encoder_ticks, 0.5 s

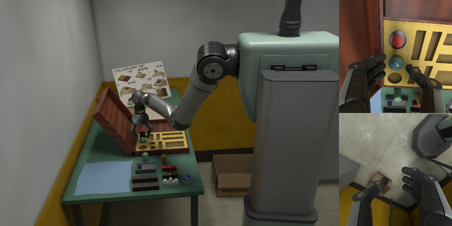R joints 86 47 -110 106 -69 -9 8, 471 -246 148, 0 0 -100, -77 64 0, 30, tips 0 -25 145, 23 23 147, 0 23 146, -23 23 146. L joints 20 19 32 69 42 -97 22, 451 609 71, 0 0 -100, 17 -98 0, 45, tips 0 32 145, 23 -30 147, 0 -30 147, -23 -30 147. Torso joints 880. Base. Camera -906 260 858, 90 12 -42, 12 -99 -4
3024,2581,799,3259,1268,1945,2144,30,0,-25,145,23,23,147,0,23,146,-23,23,146,2273,2267,2407,2828,2525,943,2301,45,0,32,145,23,-30,147,0,-30,147,-23,-30,147,880,0,0,2048

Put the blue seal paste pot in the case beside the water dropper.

3024,2580,797,3259,1270,1945,2144,30,0,-25,145,23,23,146,0,23,147,-23,22,146,2274,2266,2406,2826,2532,944,2295,45,0,32,145,23,-30,147,0,-31,147,-23,-30,147,890,0,0,2048
